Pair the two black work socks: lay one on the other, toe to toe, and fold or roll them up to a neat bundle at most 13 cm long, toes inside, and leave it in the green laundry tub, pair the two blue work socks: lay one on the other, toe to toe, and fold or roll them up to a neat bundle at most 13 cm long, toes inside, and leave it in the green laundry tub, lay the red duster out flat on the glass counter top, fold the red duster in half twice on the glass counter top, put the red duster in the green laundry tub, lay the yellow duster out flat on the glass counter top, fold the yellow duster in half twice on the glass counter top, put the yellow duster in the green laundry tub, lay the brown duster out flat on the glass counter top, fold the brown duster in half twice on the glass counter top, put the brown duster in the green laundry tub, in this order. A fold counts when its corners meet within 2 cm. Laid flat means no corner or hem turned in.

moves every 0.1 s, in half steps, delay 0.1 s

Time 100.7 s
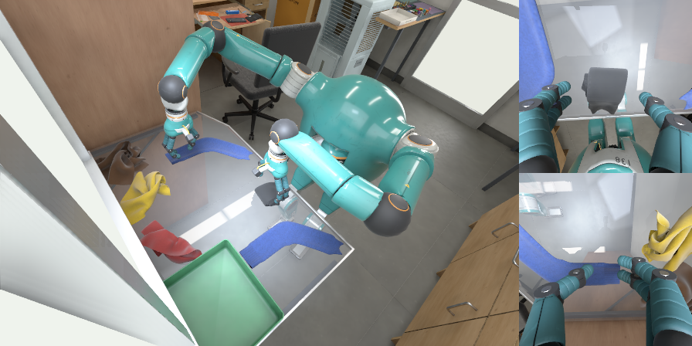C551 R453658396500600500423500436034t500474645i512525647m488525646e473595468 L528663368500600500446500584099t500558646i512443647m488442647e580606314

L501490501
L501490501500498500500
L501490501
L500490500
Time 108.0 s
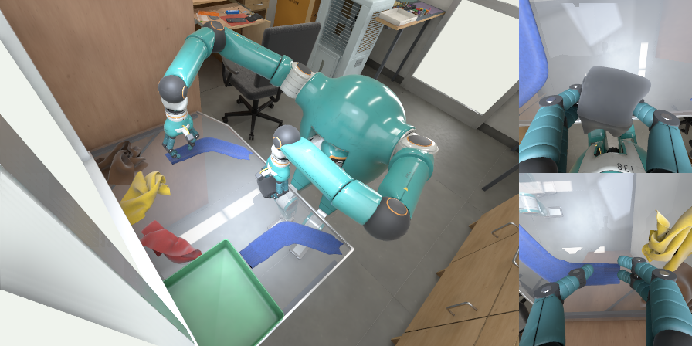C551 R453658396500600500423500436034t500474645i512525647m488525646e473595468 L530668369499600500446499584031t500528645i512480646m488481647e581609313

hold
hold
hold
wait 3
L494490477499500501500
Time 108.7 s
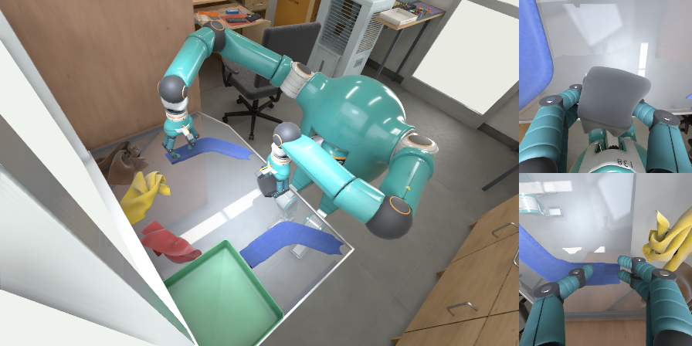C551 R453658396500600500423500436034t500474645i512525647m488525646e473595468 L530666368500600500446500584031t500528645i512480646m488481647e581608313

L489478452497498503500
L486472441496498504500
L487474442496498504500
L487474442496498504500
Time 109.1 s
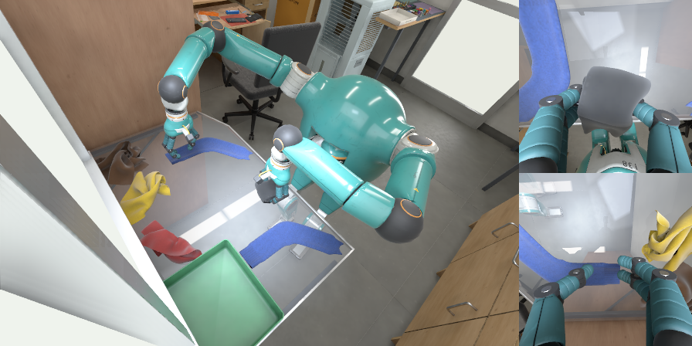C551 R453658396500600500423500436034t500474645i512525647m488525646e473595468 L528661358497600498445500583031t500528645i512480646m488481647e585606310

L486476441496498504500
L484478439496498504500
L483482438494496506500
L483486438494496506500
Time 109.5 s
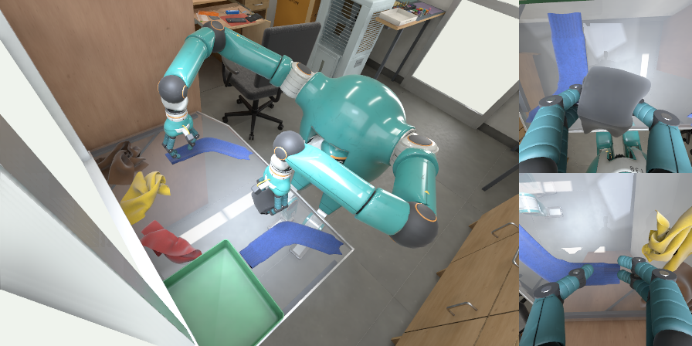C551 R453658396500600500423500436034t500474645i512525647m488525646e473595468 L525656345494600495443501582031t500528645i512480646m488481647e590604307

L483490435496496507500
L481496431496498507500
L480498429496498507500e518498490
L479500428494496506500
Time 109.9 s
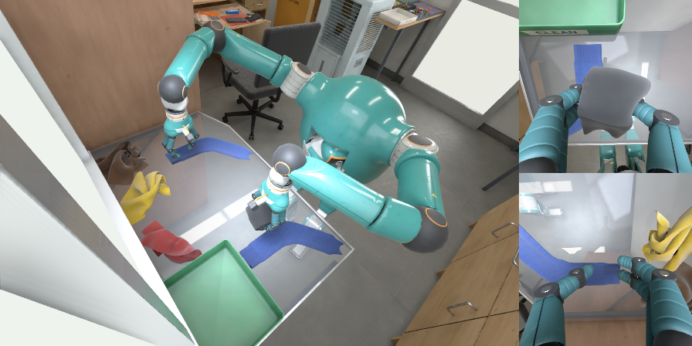C551 R453658396500600500423500436034t500474645i512525647m488525646e473595468 L520655329489599492441500581031t500528645i512480646m488481647e595604304

L480498429493496507500
L480502429496496507500
L479500428496496507500
L480500427494498509500
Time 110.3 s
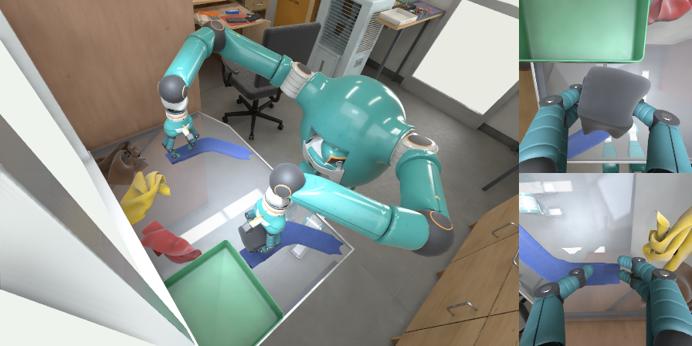C551 R453658396500600500423500436034t500474645i512525647m488525646e473595468 L516654315486598488439500579031t500528645i512480646m488481647e597605303

L480500429494498509500
L480500429496496507500
L479502431494496506500
L477504432493496507500
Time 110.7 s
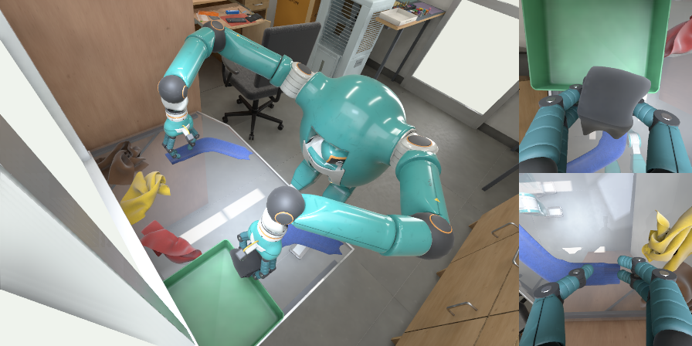C551 R453658396500600500423500436034t500474645i512525647m488525646e473595468 L512654299481597485437500578031t500528645i512480646m488481647e598607303

L476504436494496509500
L476506442496498507500
L476508448494500506500
L474512449493500507500
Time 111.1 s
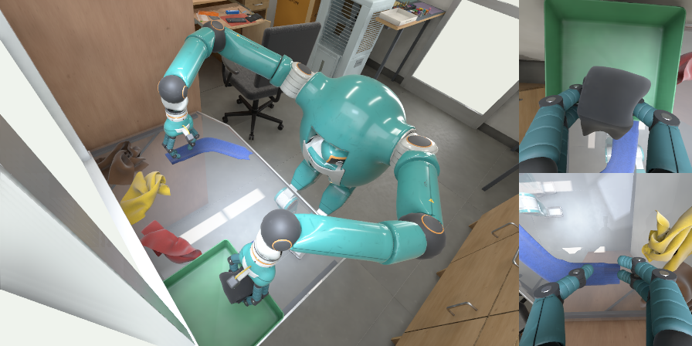C551 R453658396500600500423500436034t500474645i512525647m488525646e473595468 L507656286477595481436500577031t500528645i512480646m488481647e595609303

L473514453493500507500
L476514456493500507500
L476514459494500509500
L476516462494500509500
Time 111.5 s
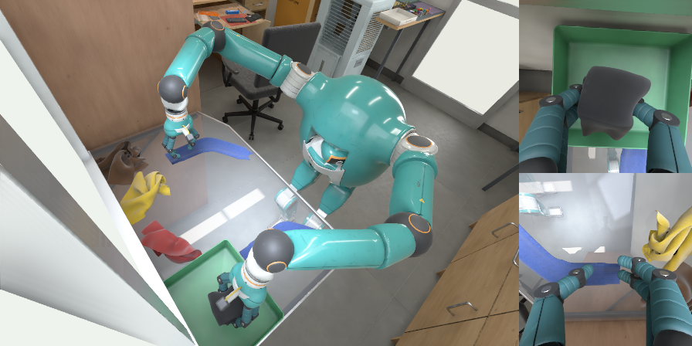C551 R453658396500600500423500436034t500474645i512525647m488525646e473595468 L502658275472593476436500577031t500528645i512480646m488481647e591611305

L477518466494500506500
L480522472
L483522477499500501500
L489524483
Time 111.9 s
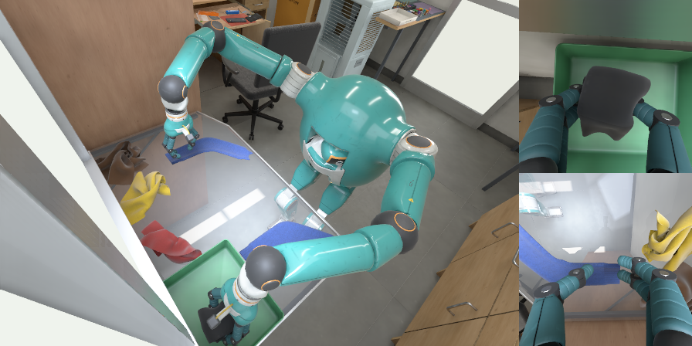C551 R453658396500600500423500436034t500474645i512525647m488525646e473595468 L497663268469592474436500577031t500528645i512480646m488481647e586615308

L490524487
L491526489
L490524490
L494516494
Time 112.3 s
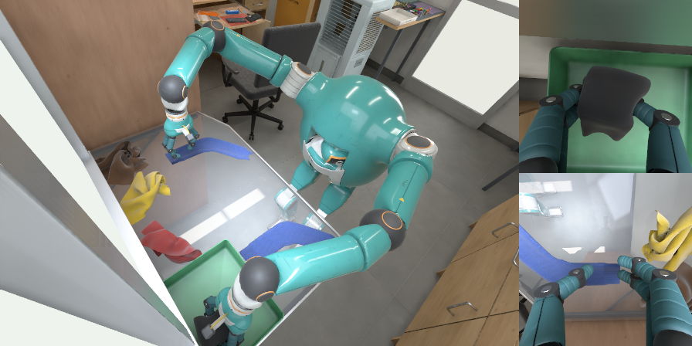C551 R453658396500600500423500436034t500474645i512525647m488525646e473595468 L495668265469591474436500577031t500528645i512480646m488481647e582618310

hold
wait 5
L500500500
hold
L499506499
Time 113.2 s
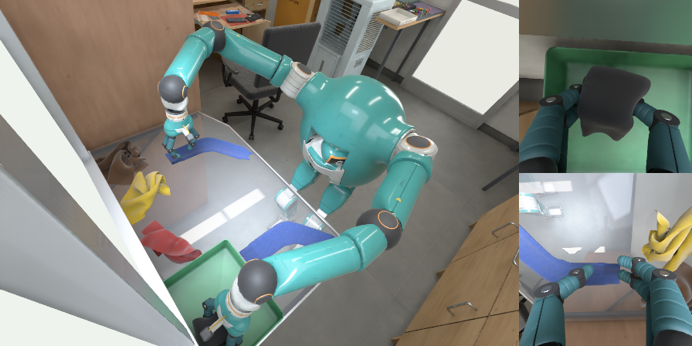C551 R453658396500600500423500436034t500474645i512525647m488525646e473595468 L495669265469591474436500577031t500528645i512480646m488481647e581619311

L497512497
L497516494
L497516494
L497518494
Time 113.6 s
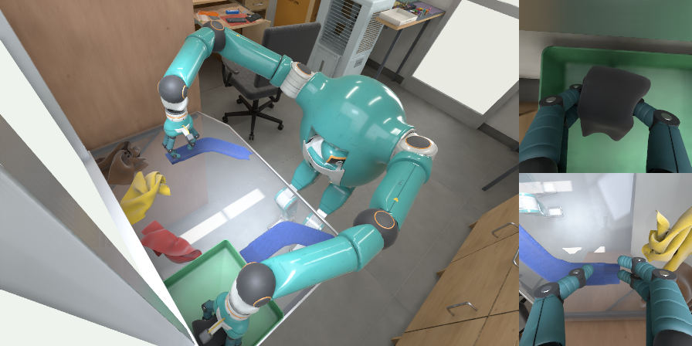C551 R453658396500600500423500436034t500474645i512525647m488525646e473595468 L494672264469591474436500577031t500528645i512480646m488481647e580620312

L497518494
L497512497
hold
hold
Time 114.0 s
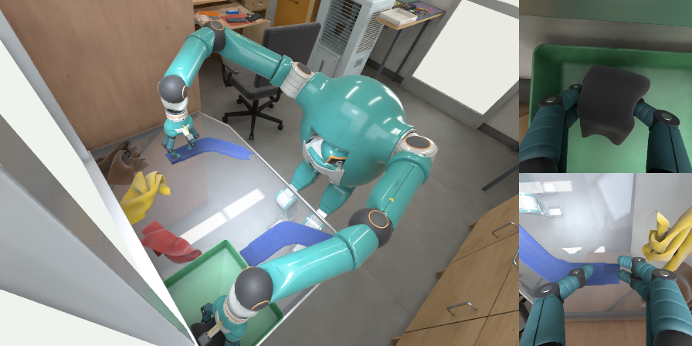C551 R453658396500600500423500436034t500474645i512525647m488525646e473595468 L494675264469591474436500577031t500528645i512480646m488481647e578622313

L501500499
hold
Lt500501500i500499500
L499500501t500506501i500492501m500492501
L497500503t500517501i500478501m500478501
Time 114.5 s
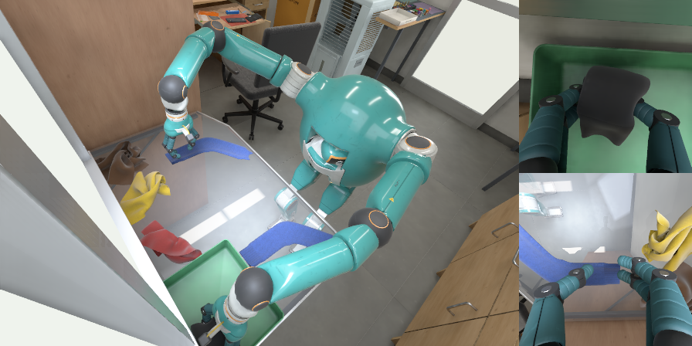C551 R453658396500600500423500436034t500474645i512525647m488525646e473595468 L494675263469591474436500577031t500529645i512480646m488481647e578622313

Lt500522500i500471500m500472500
L497500503t500518499i500476499m500475499
hold
L497500503
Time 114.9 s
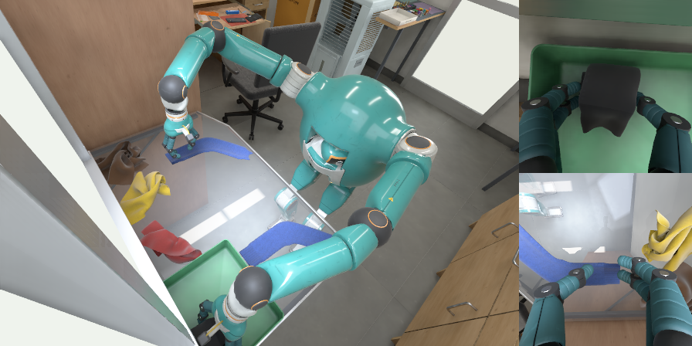C551 R453658396500600500423500436034t500474645i512525647m488525646e473595468 L493675264469591474436500577078t500549646i512454647m488455647e578622313

Lt500501500
L499500504
L499500504
L497500503
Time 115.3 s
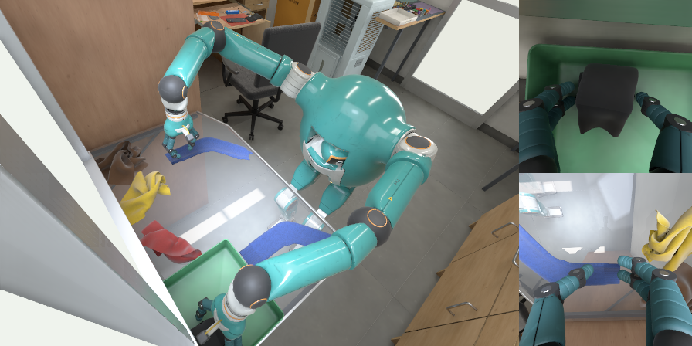C551 R453658396500600500423500436034t500474645i512525647m488525646e473595468 L493675265469591474436500577088t500553645i512448646m488448647e578622314

hold
L497500503
L497500503
L496500504
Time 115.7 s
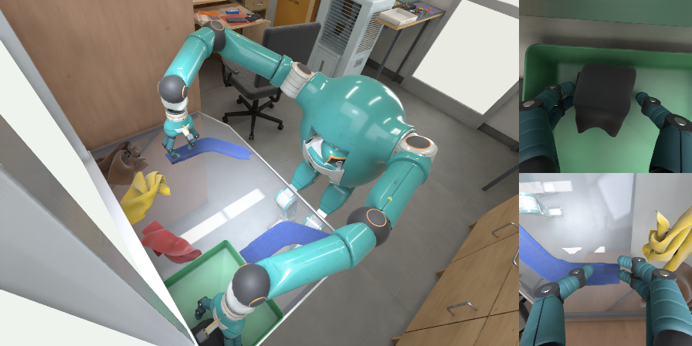C551 R453658396500600500423500436034t500474645i512525647m488525646e473595468 L492675265469591474436500577088t500553645i512448646m488448647e577622314

L497500506
hold
L499500501
L497500503
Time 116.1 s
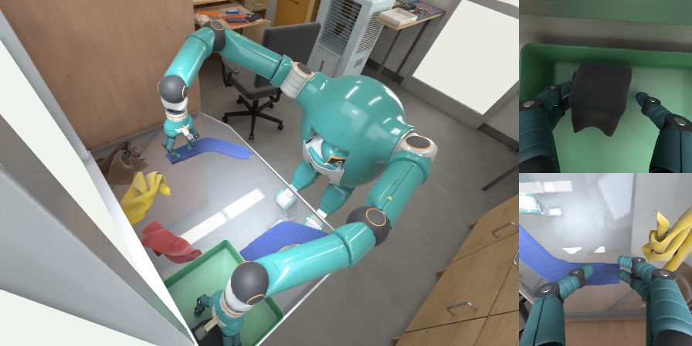C551 R453658396500600500423500436034t500474645i512525647m488525646e473595468 L492675266469591474436500577088t500553645i512448646m488448647e577622314

L496500504
hold
hold
hold
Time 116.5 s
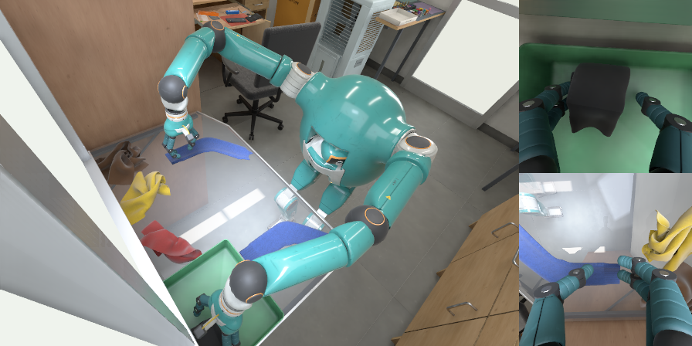C551 R453658396500600500423500436034t500474645i512525647m488525646e473595468 L491675266469591474436500577088t500553645i512448646m488448647e577622315

L501494501
L503488503
L504482504
L506478506
L507470504
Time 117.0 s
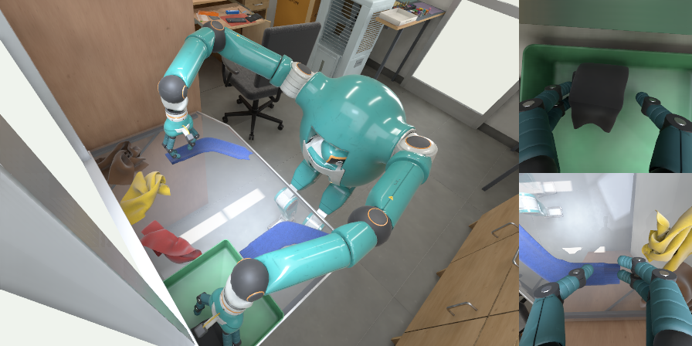C551 R453658396500600500423500436034t500474645i512525647m488525646e473595468 L492673267469591474436500577088t500553645i512448646m488448647e578621314

L509464506
L510458507
L511456508
L510450510
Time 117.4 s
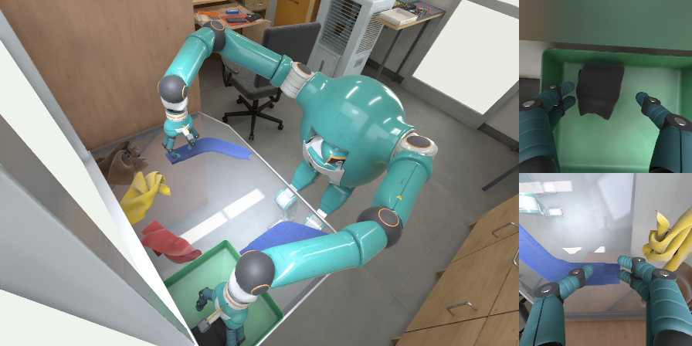C551 R453658396500600500423500436034t500474645i512525647m488525646e473595468 L493665268469591474436500577088t500553645i512448646m488448647e581617311

L511452508
L509470506
L503490503
hold
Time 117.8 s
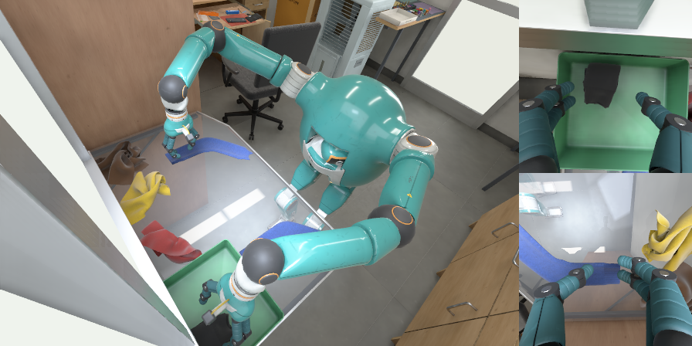C551 R453658396500600500423500436034t500474645i512525647m488525646e473595468 L496656270469591474436500577088t500553645i512448646m488448647e584612310

hold
hold
R499502501 L524498530507490499500t500494500i500505500m500504500
R497504503 L550496558514478494500t500486500i500512500m500512500
R497504506 L561494566517474494500t500488500i500512500m500512500
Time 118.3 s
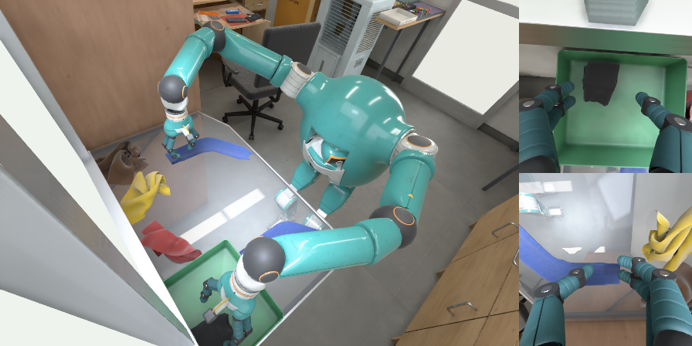C551 R453658396500600500423500436034t500474645i512525647m488525646e473595468 L497656273470592475434499575086t500552645i512449646m488449647e586611308

R497506506 L560494568518474493500i500505500m500505500
R494508506 L558496566518472493500t500497500i500505500m500505500e540480483
R493508507 L555498563517472491500t500499500i500508500m500508500e535482487
R493508507 L551502559516472493500t500499500i500503500m500503500
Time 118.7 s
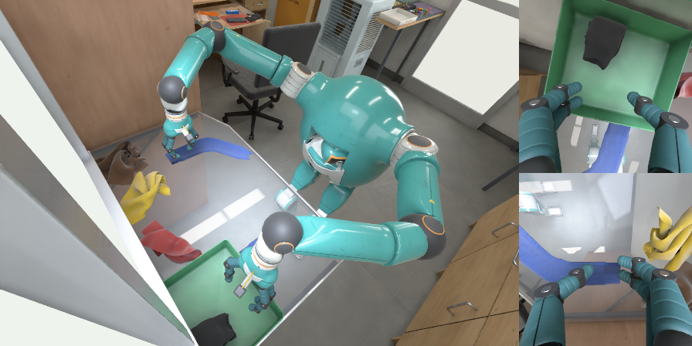C551 R452659397500600500423500436034t500474645i512525647m488525646e473596468 L510655287478596481420494560064t500540645i512459646m488459647e597608303

R494510509 L548508556513472493500t500493500i500504500m500504500
R493508507 L543510554511472494500t500499500i500498500m500498500
R493510507 L540514551510472496500t500501500
R492510509 L538514549508470494500m500498500
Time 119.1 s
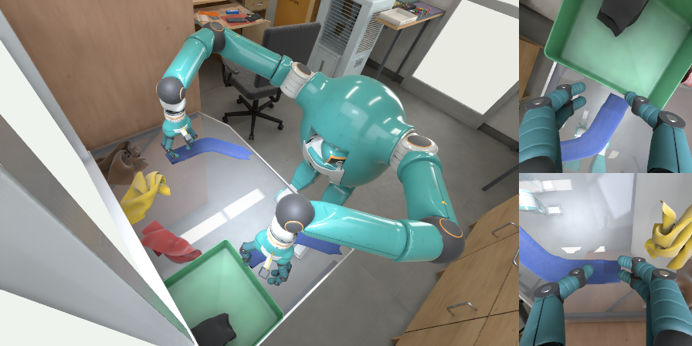C551 R451662399500600500423500436034t500474645i512525647m488525646e473597470 L521657301486598487408492539056t500537645i512463646m488463647e604607300

R492510509 L538512549510472493500
R492510509 L538512549511472494500
R493510510 L540514548510472496500
R493510510 L540514548508472494500
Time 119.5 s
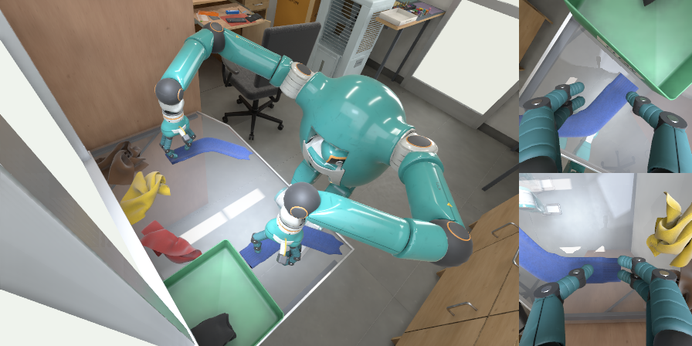C551 R449664401500600500423500436034t500474645i512525647m488525646e473598471 L528659310491599491402493520060t500539645i512462646m488462647e606607299

R493510510 L538514547508472494500
R492510509 L534516545510472496500
R492510509 L533518541510472496500
R492510509 L531522537507480496500
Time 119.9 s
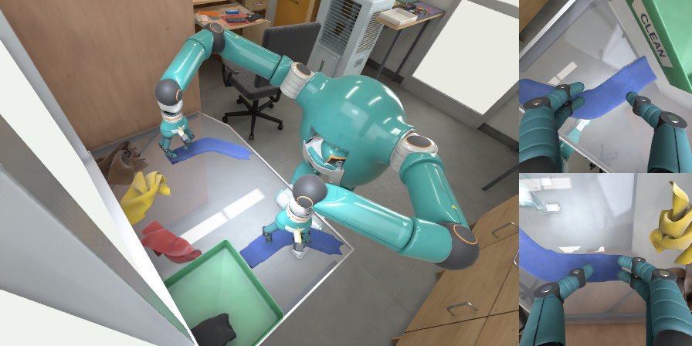C551 R447666403500600500423500436034t500474645i512525647m488525646e473598472 L536662321495600495400495499060t500539645i512462646m488462647e610608298

R492510509 L526528531504488496500
R493510507 L521532524503492497500e504504499
R493510507 L518534521503494497500
R494508509 L518534521503492497500
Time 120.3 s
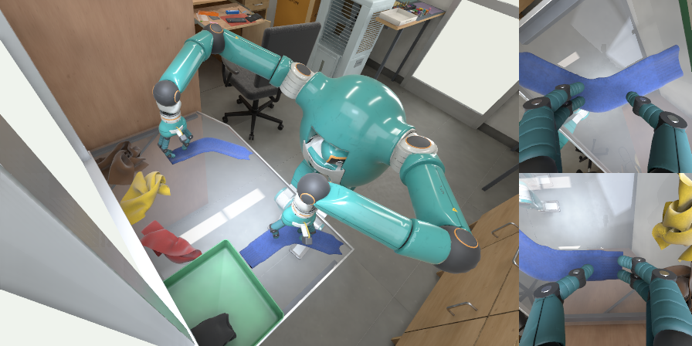C551 R446668404500600500423500436034t500474645i512525647m488525646e472599473 L542668328498600499401498487060t500539645i512462646m488462647e611610297

R496508507 L517536520503492497500
R496508504 L511528511
R496506504 L504522504
R496504504 L500516500
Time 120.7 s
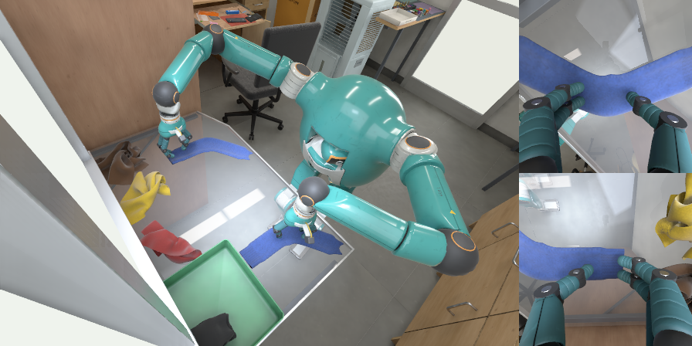C551 R444670406500600500423500436034t500474645i512525647m488525646e472600474 L546676332500600500402500483060t500539645i512462646m488462647e612613297

R496504504 L500514500
L500508500
R499502501
hold
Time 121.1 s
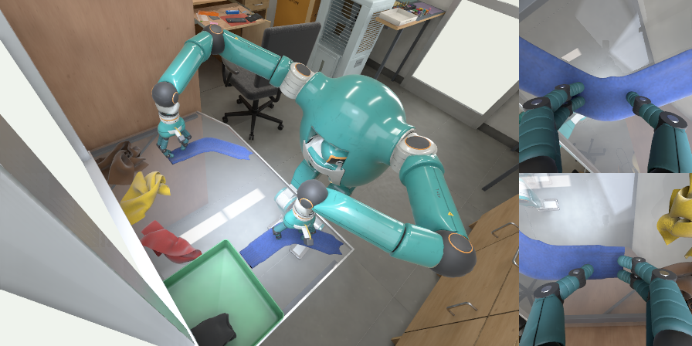C551 R444670407500600500423500436034t500474645i512525647m488525646e472600474 L546678332500600500401500483060t500539645i512462646m488462647e612614297

hold
L494504506
L489504514t500501500
L483504520
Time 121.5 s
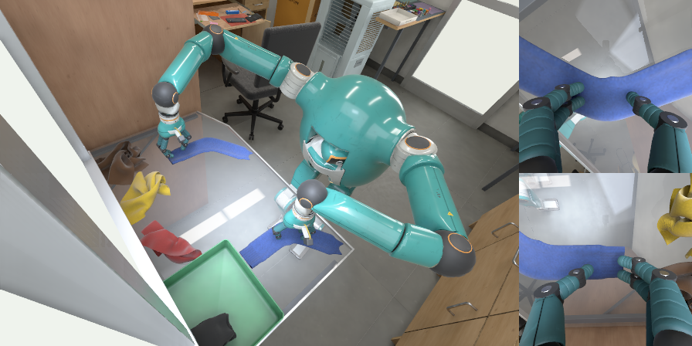C551 R444671407500600500423500436034t500474645i512525647m488525646e472600474 L545678332500600500401500483060t500539645i512462646m488462646e611614297

L479504521
L476504524
L475504528
L473504530
